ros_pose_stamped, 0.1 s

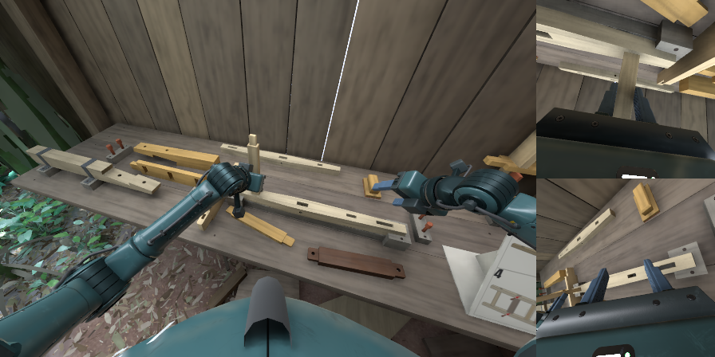R 475 -324 177, 65 18 -74, -33 -81 -48, 62. L 575 46 140, 72 -22 -66, 30 95 1, 29. Base. Head 0 43. Camera 112 0 574, 73 0 -68, 0 -100 0
right_pose: {position: {x: 0.4746, y: -0.3237, z: 0.1767}, orientation: {x: -0.901, y: 0.244, z: -0.309, w: 0.183}}
right_gripper: {position: 0.0622}
left_pose: {position: {x: 0.5750, y: 0.0458, z: 0.1398}, orientation: {x: 0.142, y: 0.900, z: -0.060, w: 0.407}}
left_gripper: {position: 0.0289}
base: {forward: 0.0000, left: 0.0000, turn_left: 0.000}
head: {pan: -0.001, tilt: 0.750}

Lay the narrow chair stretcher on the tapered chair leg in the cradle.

right_pose: {position: {x: 0.4805, y: -0.3325, z: 0.1877}, orientation: {x: -0.905, y: 0.226, z: -0.315, w: 0.172}}
right_gripper: {position: 0.0822}
left_pose: {position: {x: 0.5751, y: 0.0458, z: 0.1389}, orientation: {x: 0.143, y: 0.902, z: -0.057, w: 0.403}}
left_gripper: {position: 0.0540}
